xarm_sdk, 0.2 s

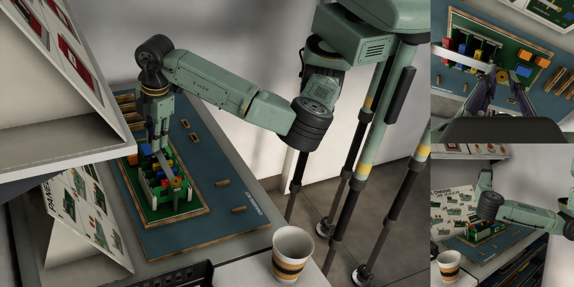R 718 10 133, 0 0 -100, 36 -93 0, 23. Base. Camera 1024 915 932, -36 -68 -64, -91 41 8
arm.set_servo_cartesian([718.2, 10.1, 132.8, -179.9, -0.3, 21.2])
arm.set_gripper_position(164)
base.move(0.0, 0.0, 0.0)

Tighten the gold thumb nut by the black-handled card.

arm.set_servo_cartesian([718.0, 9.1, 132.8, -179.9, -0.3, -9.8])
arm.set_gripper_position(2)
